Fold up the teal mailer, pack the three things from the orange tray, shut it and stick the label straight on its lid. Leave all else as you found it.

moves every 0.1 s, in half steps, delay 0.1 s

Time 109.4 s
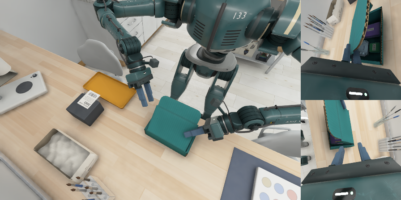C557 R493620326525576440459453422042e443579424 L526636298414550494537571560005e647598306

R548478482535510506504
R552488479536508504500
R553494477536508504504
R551500474536510504500
R550504472536510504504
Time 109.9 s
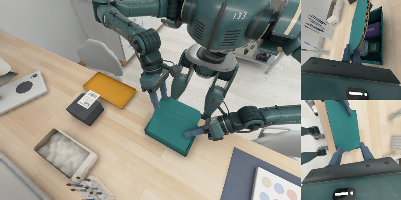C557 R504615322518592465454477414054e452568399 L526636298414550494537571560005e648598306

R548508472536510504500e570480415
R540516483526506504500
R524530500507502505500
R510540512493502507500
R506538511489500506500
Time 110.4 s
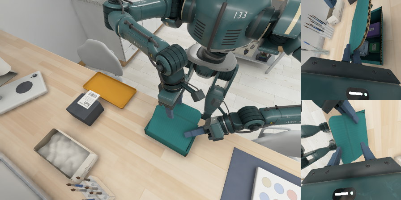C557 R516618316511599492448499415058e466565381 L526636298414550494537571560005e647598306

R505536507489500506500
R500538500486500508500 L500498500
R495536493486500508500
R492532488489500506500
R490528486
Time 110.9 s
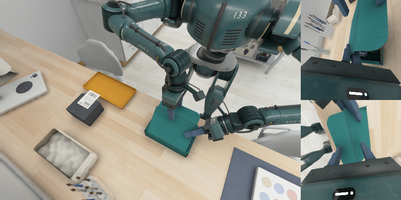C557 R517627318505598482448487415058e464567383 L526637297414550493537571560005e648598307

R489524484500500498500
R492518486509500493500
R499508496518500489500
R503500505523500484497e508508491
R507498509525500482500
